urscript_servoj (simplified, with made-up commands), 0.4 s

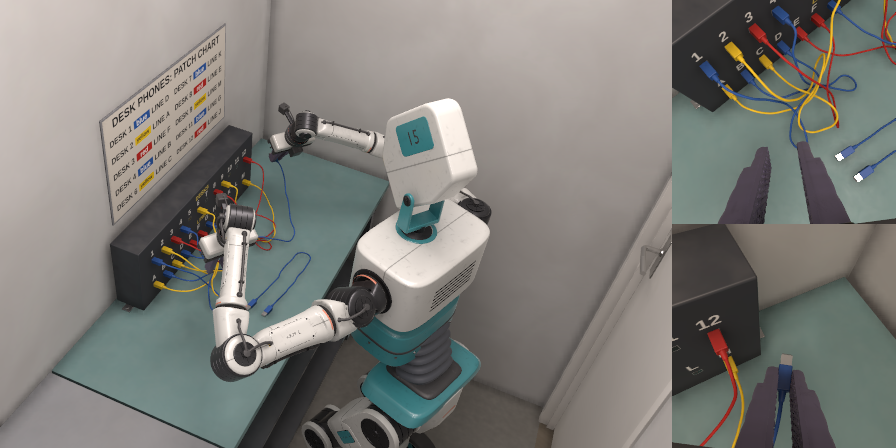R joints 90 16 -72 70 52 -92 62, 685 -124 163, 56 -14 -82, -24 -97 0, 13. L joints 139 83 -105 124 102 -94 30, 396 347 214, 40 -9 -91, -20 -98 0, 28. Torso joints 306. Camera -560 1135 1472, 46 -59 -66, -72 -68 12
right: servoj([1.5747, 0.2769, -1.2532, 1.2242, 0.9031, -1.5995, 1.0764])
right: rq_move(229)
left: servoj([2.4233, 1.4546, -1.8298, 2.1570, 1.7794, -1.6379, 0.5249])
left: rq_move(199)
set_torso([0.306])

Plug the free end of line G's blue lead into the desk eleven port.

right: servoj([1.5604, 0.2837, -1.1665, 1.2638, 1.0876, -1.4395, 0.5737])
right: rq_move(255)
left: servoj([2.4243, 1.4529, -1.8289, 2.1549, 1.7807, -1.6393, 0.5252])
set_torso([0.305])
